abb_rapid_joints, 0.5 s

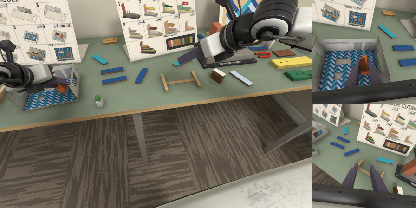R joints 86 71 -78 124 -114 59 39, 539 -240 167, 68 25 -69, 34 -94 0, 40. L joints 78 49 -85 89 -120 51 54, 668 251 46, 63 -14 -76, 3 -98 21, 25. Torso joints 287. Base. Camera 143 -20 450, 61 -17 -78, -26 -96 0
T_ROB_R: MoveAbsJ [86.1,71.3,-78.4,124.0,-113.7,59.2,38.9], vmax, fine, tool0;
T_ROB_R: g_MoveTo 39.6;
T_ROB_L: MoveAbsJ [78.1,49.3,-85.0,88.9,-119.6,50.8,54.1], vmax, fine, tool0;
T_ROB_L: g_MoveTo 25.0;
Set_torso [286.8];
Set_base [0.0,0.0,0.0];

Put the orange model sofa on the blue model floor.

T_ROB_L: MoveAbsJ [76.9,48.6,-85.6,88.6,-123.6,50.3,56.1], vmax, fine, tool0;
T_ROB_L: g_MoveTo 0.3;
